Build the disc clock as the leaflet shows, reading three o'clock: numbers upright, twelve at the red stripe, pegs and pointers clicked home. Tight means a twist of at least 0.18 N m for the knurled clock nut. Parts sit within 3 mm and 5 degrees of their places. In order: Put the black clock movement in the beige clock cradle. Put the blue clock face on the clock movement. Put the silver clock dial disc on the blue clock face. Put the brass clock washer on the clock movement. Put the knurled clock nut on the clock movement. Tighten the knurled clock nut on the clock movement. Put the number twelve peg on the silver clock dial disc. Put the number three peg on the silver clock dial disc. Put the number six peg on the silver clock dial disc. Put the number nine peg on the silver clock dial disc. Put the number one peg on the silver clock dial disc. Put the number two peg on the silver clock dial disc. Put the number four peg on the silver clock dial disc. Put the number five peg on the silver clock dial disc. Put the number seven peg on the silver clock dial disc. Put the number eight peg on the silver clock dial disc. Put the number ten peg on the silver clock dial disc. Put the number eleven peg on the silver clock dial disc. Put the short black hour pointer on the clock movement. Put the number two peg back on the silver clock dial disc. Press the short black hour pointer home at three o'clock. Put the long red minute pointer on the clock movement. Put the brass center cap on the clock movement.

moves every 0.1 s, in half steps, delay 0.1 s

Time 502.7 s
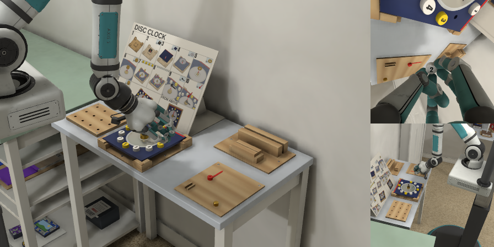C529 R477695595559577524577438512025t500528601i516497648m510513646r490514646l484495647e440545581

R445496547530536538500
R450498543529540539500
R455498539526542537500
R456498539522544537500
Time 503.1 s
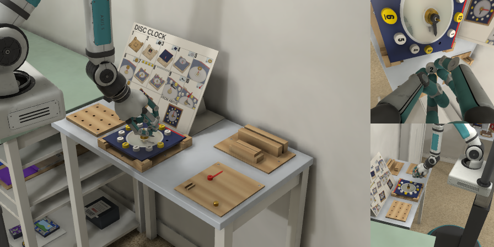C529 R465695605543586526589463476025t500528600i516497648m510513646r490514646l484495647e432540583

R458498536519546536500
R457496534515548537500
R460496536513550536500
R460496536508552533500
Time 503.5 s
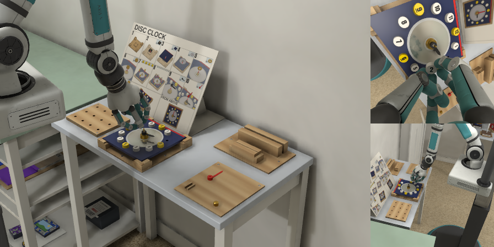C529 R455695614528593523580491441025t500528600i516497648m510513646r490514646l484495647e425537585

R458498536505552532500
R460498536502550531500
R469498526500538523500
R478498516498524513500
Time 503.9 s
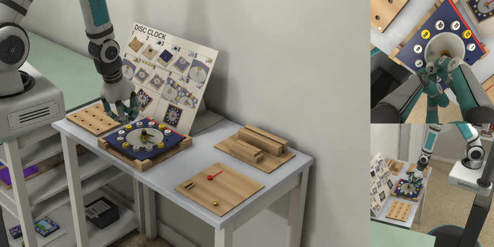C529 R447695621514598517555506417025t500528600i516497648m510513646r490514646l484495647e421536588

R483498512499516509500
R485496512499516509500
R486496514498516507500
R488496513498516507500
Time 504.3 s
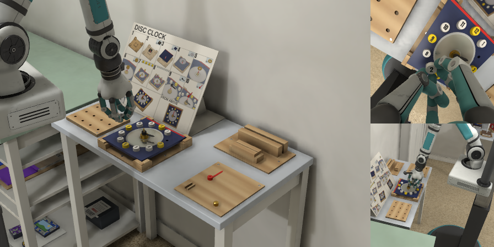C529 R443695624510598514544509410025t500528600i517497648m510513646r490514646l484495647e419536590

R480498516495520510500
R466498529490534514500
R451498543487544517500
R441498550486544515500
